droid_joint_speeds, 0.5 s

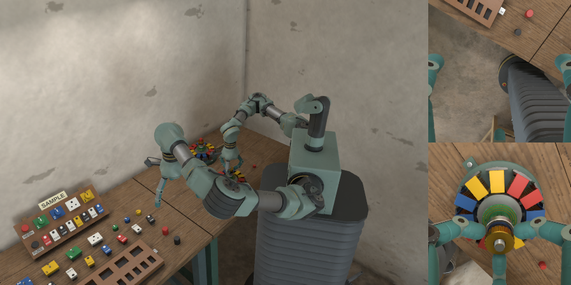R joints 92 53 -98 128 -125 101 -43, 388 -229 114, 0 0 -100, -6 -100 0, 38, tips 0 -27 132, 24 13 133, -24 13 132. L joints 128 41 -106 88 -107 126 -59, 489 262 380, 0 0 -100, 50 -86 0, 142, tips 0 82 147, 71 -41 147, -71 -41 147. Torso joints 373. Base. Camera 144 1078 1159, 20 -81 -55, -97 -23 -2

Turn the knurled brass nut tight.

[0.17, -0.02, -0.22, 0.01, 0.10, -0.17, -1.54, 0.81, 0.000, 0.001, 0.002, -0.014, -0.008, 0.000, 0.013, -0.007, 0.000, 0.00, 0.00, 0.00, 0.00, 0.00, 0.00, 0.00, 0.00, 0.000, 0.000, 0.000, 0.000, 0.000, 0.000, 0.000, 0.000, 0.000, 0.000, 0.000, 0.000, 0.000]
